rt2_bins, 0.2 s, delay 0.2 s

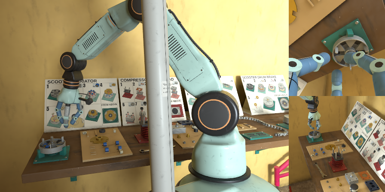R 416 362 135, 13 14 -98, -30 95 10, 26, tips 0 -21 147, 18 11 147, -18 10 146. Base. Camera -444 421 411, 88 -42 -20, -43 -90 1

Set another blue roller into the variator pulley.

0 124 95 121 128 124 75 209 128 128 128 128 128 128 128 128 128 128 128 128
